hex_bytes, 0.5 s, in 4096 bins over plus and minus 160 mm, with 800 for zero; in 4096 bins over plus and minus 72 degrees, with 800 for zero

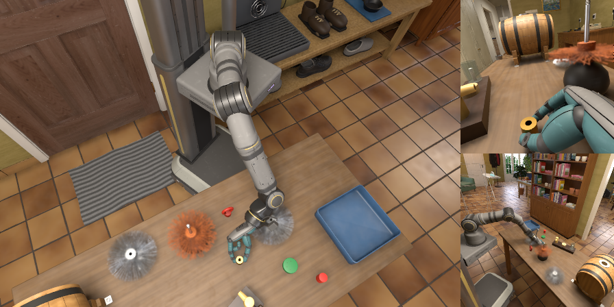R 30 936 153, 5 60 -80, -100 0 -7, 10, tips 14 23 104, 13 53 106, 6 38 53. Base. Camera 956, 0 87 49, 100 0 0

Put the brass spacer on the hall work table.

80F8035737E4801815B2D7F476C8027F98B07FD8007F9834800800800
